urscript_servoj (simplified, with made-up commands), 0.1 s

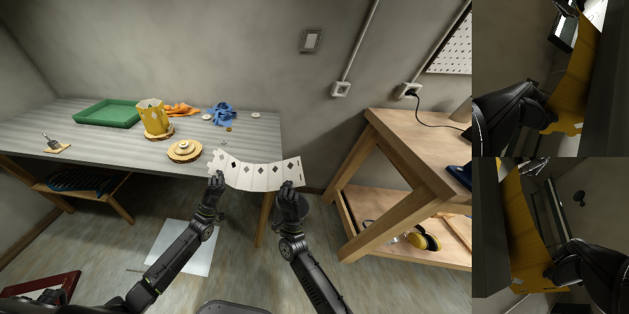R joints -1 16 -30 97 30 50 -70, 501 -117 852, 93 -24 27, -9 57 82, 0, tips 13 37 103, 20 44 105, 5 44 104, -8 34 49, -18 34 44. L joints -2 17 -24 96 23 47 -57, 514 136 850, 96 16 25, 12 55 -83, 0, tips 13 -35 104, 20 -41 105, 5 -43 105, -8 -34 48, -18 -35 43. Torso joints 612. Base. Head 9 42. Camera 134 13 1289, 73 12 -67, 16 -99 0
right: servoj([-0.0259, 0.2867, -0.5220, 1.6999, 0.5259, 0.8706, -1.2259])
right: rq_move(255)
right: set_thumb([0.013, 0.037, 0.103])
right: set_index([0.020, 0.044, 0.105])
right: set_middle([0.005, 0.044, 0.104])
right: set_ring([-0.008, 0.034, 0.049])
right: set_little([-0.018, 0.034, 0.044])
left: servoj([-0.0314, 0.2911, -0.4224, 1.6815, 0.4041, 0.8224, -0.9895])
left: rq_move(255)
left: set_thumb([0.013, -0.035, 0.104])
left: set_index([0.020, -0.041, 0.105])
left: set_middle([0.005, -0.043, 0.105])
left: set_ring([-0.008, -0.034, 0.048])
left: set_little([-0.018, -0.035, 0.043])
set_torso([0.612])
set_base([0.000, 0.000, 0.0000])
set_head([0.1561, 0.7342])

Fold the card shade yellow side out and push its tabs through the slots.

right: servoj([-0.0247, 0.3481, -0.5125, 1.8321, 0.4713, 0.6667, -1.3346])
right: set_thumb([0.021, 0.079, 0.066])
right: set_index([0.013, 0.018, 0.088])
right: set_middle([0.003, 0.020, 0.087])
right: set_little([-0.018, 0.034, 0.043])
left: servoj([-0.0255, 0.3630, -0.4265, 1.8079, 0.3331, 0.6460, -1.0715])
left: set_thumb([0.022, -0.078, 0.066])
left: set_index([0.010, -0.014, 0.087])
left: set_middle([0.003, -0.020, 0.086])
left: set_little([-0.018, -0.034, 0.044])
set_base([0.000, 0.000, 0.0001])
set_head([0.1546, 0.7339])
